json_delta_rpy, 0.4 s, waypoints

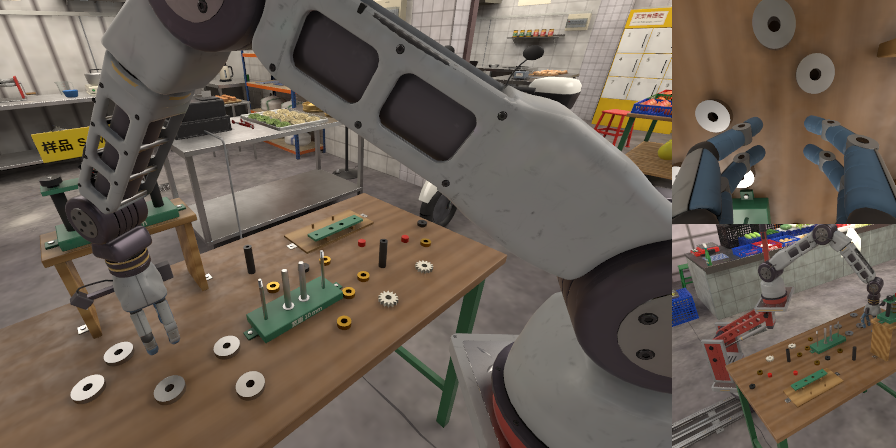R 860 -199 49, -1 -1 -100, 67 -75 0, 45, tips 18 -31 147, 18 31 147, -18 31 147, -18 -31 147. Base. Camera 501 223 516, 5 -87 -49, -100 -5 -2

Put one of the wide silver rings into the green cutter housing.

{"arm": {"position": {"x": 4.2, "y": 0.9, "z": 9.0}, "thumb": {"thumb_x": 0.0, "thumb_y": 0.2, "thumb_z": 0.3}, "index": {"index_x": 0.0, "index_y": 0.0, "index_z": 0.4}, "middle": {"middle_x": 0.0, "middle_y": 0.0, "middle_z": 0.4}, "ring": {"ring_x": 0.0, "ring_y": 0.0, "ring_z": 0.4}}}
